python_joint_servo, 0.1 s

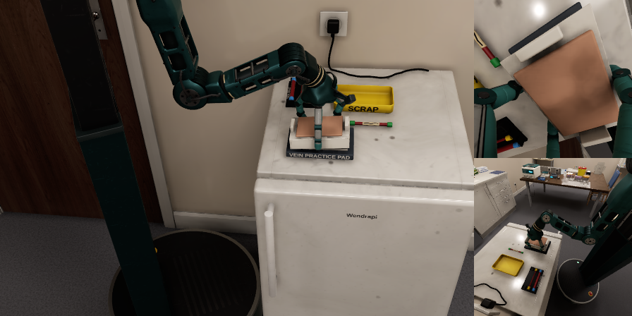R joints 24 3 112 20 -77 155, 441 -114 51, 5 3 -100, -100 -5 -5, 102, tips 0 -47 154, 73 42 151, -41 24 152. Torso joints 753. Base. Camera -78 -1205 987, 19 73 -66, 95 -31 -7
arm.servo_j([0.424, 0.056, 1.954, 0.350, -1.339, 2.712])
arm.gripper.move(0.102)
arm.move_thumb(0.000, -0.047, 0.154)
arm.move_index(0.073, 0.042, 0.151)
arm.move_middle(-0.041, 0.024, 0.152)
torso.move(0.753)
base.move(0.000, 0.000, 0.000)

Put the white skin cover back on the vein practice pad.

arm.servo_j([0.424, 0.046, 1.944, 0.352, -1.311, 2.701])
arm.gripper.move(0.084)
arm.move_thumb(0.000, -0.059, 0.155)
arm.move_index(0.050, 0.029, 0.157)
arm.move_middle(-0.037, 0.024, 0.153)
